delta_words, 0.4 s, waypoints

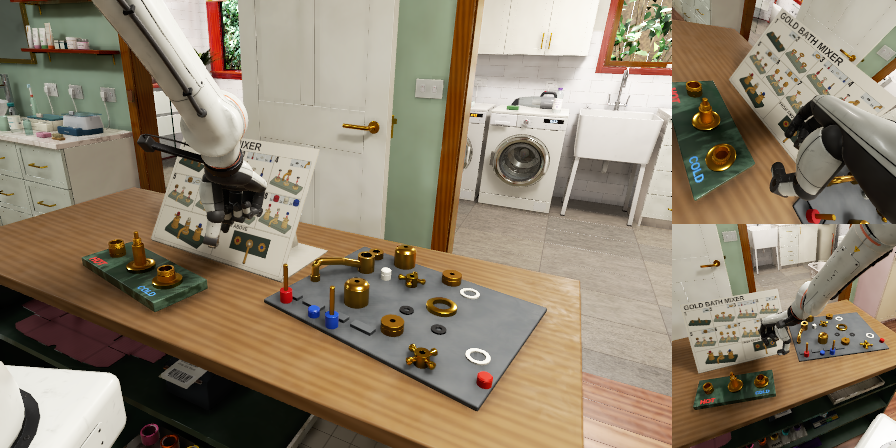R -228 350 816, -14 99 3, 6 -2 100, 34, tips 22 28 162, 22 105 164, 9 62 106, -14 57 94, -30 55 85. Base. Camera 464, 1 36 93, 100 -2 0

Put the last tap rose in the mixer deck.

R right 148 down 2 near 29 tipnear 1 cw 15 tipright 1 open 1t500500500i500501500m500500500r500500500l500500500 B500500500
